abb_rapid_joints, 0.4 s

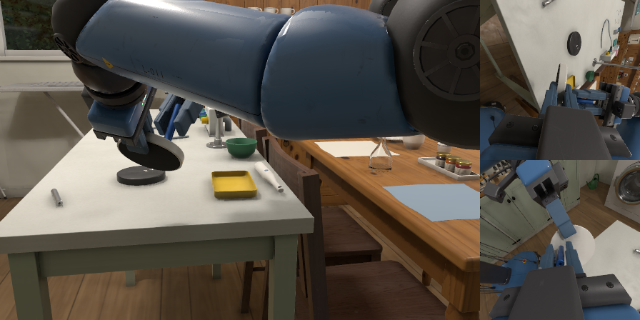R joints 8 38 52 57 -100 -94, 632 -106 156, -6 84 -54, 100 4 -4, 23. L joints -13 25 76 39 -69 21, 650 -51 143, 34 -68 -65, 6 -67 74, 15. Torso joints 765. Camera 287 417 266, 39 -88 -26, -91 -41 0
T_ROB_R: MoveAbsJ [7.8,37.7,52.5,56.7,-99.7,-93.5], vmax, fine, tool0;
T_ROB_R: g_MoveTo 23.0;
T_ROB_L: MoveAbsJ [-13.0,25.1,75.6,39.0,-69.2,21.4], vmax, fine, tool0;
T_ROB_L: g_MoveTo 14.8;
Set_torso [764.8];

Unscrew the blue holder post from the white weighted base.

T_ROB_R: MoveAbsJ [7.1,28.5,70.8,52.6,-92.9,-37.6], vmax, fine, tool0;
T_ROB_L: MoveAbsJ [-12.8,24.7,76.3,39.7,-69.2,21.3], vmax, fine, tool0;
T_ROB_L: g_MoveTo 0.0;
